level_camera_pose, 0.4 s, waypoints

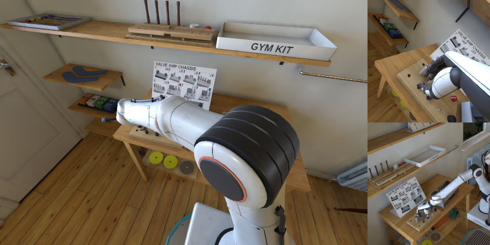R -217 579 518, 0 99 10, -7 -10 99, 28, tips 21 42 177, 34 91 178, 9 91 178, -14 57 94, -30 55 85. Base. Head 19 47. Camera 680, 0 73 68, 100 0 0
R446645380500599510493490599028t500500500i500500500m500500500r500500500l500500500 B500500500 E500500

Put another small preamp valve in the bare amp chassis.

R446651379t500501500i500499500m500498500r500501499
